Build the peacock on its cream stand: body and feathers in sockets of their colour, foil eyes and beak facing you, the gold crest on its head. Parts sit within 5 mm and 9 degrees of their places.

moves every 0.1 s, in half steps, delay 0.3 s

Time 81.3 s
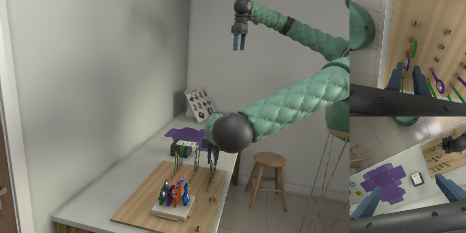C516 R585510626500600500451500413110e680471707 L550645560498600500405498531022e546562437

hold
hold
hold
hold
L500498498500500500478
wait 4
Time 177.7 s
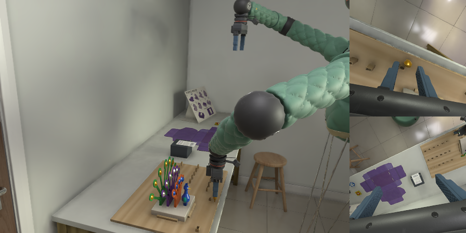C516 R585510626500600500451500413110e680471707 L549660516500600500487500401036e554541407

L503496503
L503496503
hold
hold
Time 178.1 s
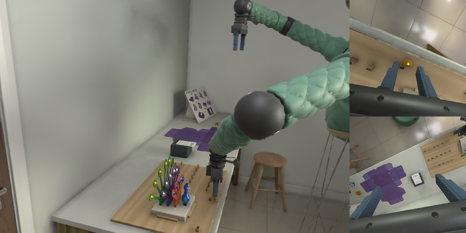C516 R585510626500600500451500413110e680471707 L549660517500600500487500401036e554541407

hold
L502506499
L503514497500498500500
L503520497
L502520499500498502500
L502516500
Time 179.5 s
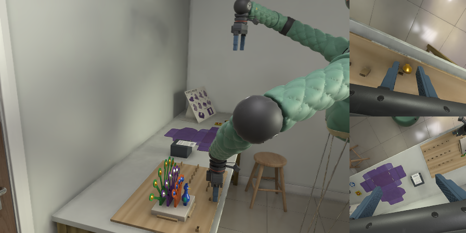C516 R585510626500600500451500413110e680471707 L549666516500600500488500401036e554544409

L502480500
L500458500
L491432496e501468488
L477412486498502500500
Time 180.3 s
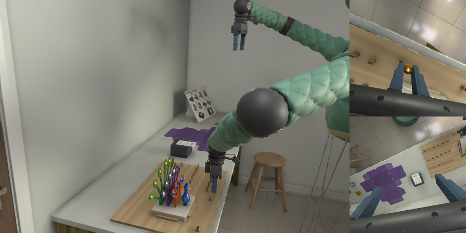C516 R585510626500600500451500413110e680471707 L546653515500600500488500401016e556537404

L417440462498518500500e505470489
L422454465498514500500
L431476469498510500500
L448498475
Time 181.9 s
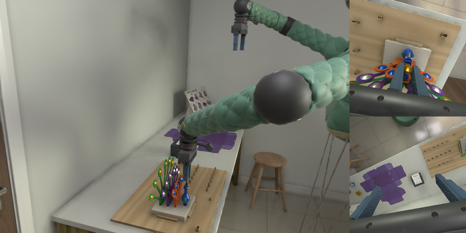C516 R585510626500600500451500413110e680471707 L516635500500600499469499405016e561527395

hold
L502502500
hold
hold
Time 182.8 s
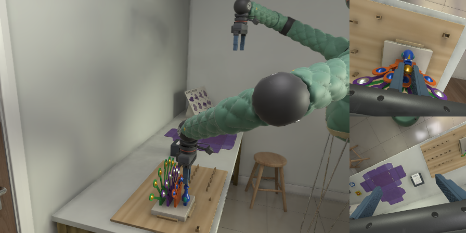C516 R585510626500600500451500413110e680471707 L516638500500600499469499405016e561528396

hold
hold
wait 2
L502494500
L502486500
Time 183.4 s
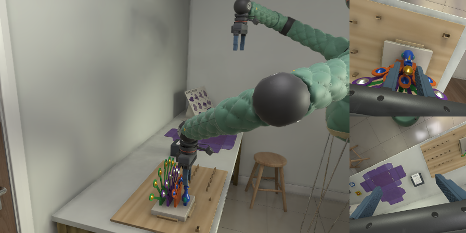C516 R585510626500600500451500413110e680472707 L516639500500600499469499405036e561528395

L504470501
L504454501e495484505
L502440500
L502438499500500500540
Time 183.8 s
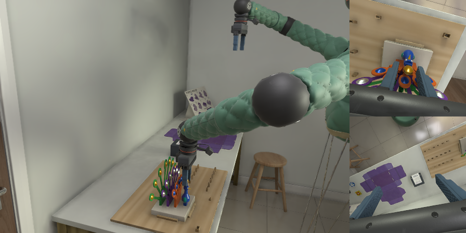C516 R585510626500600500451500413110e680471707 L516638500500600500469500405036e561528395

L503446495498500500540
L505456479500500500540
L506460456500500498540
L506466432500500500540
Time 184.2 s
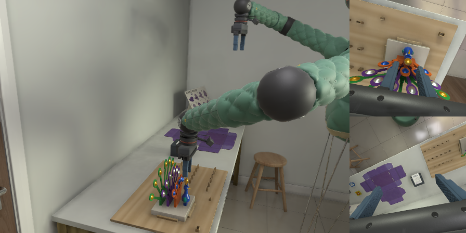C516 R585510626500600500451500413110e680471707 L516628500500600500469500405036e563524392

L508468414500500500534
L510472406
L510476408
L507480419
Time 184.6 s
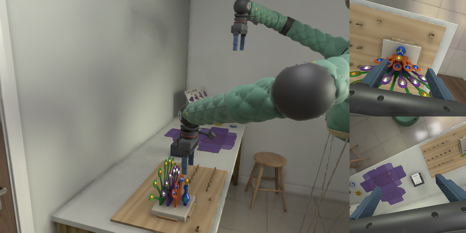C516 R585510626500600500451500413110e680471707 L516620492500600500469500405089e570522385

L507484438
L504486456
L505490472
L504494484
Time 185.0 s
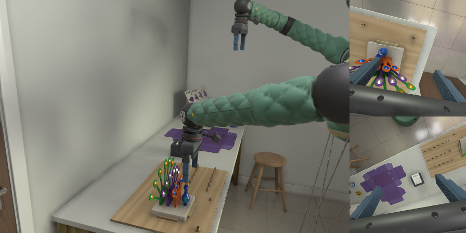C516 R585509625500600500451500413110e680472707 L518615473500600500469500405110e584520373

hold
hold
hold
hold
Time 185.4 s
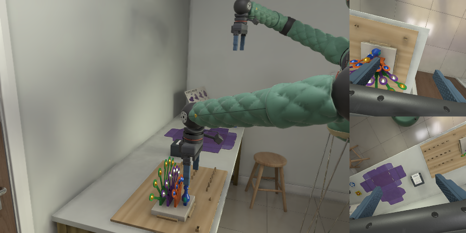C516 R585510626500600500451500413110e680472707 L518614466500600500469500405110e589519369

hold
hold
L502496500
hold
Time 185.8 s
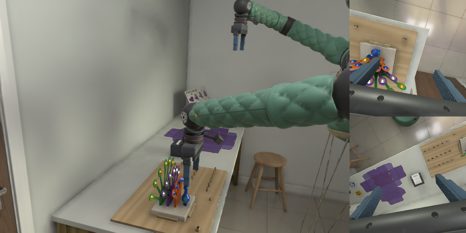C516 R585510626500600500451500413110e680472707 L518614466500600500469500405110e589519369

hold
hold
hold
hold
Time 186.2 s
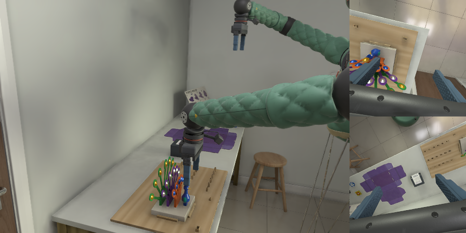C516 R585510626500600500451500413110e680472707 L518614466500600500469500405110e589519369

done
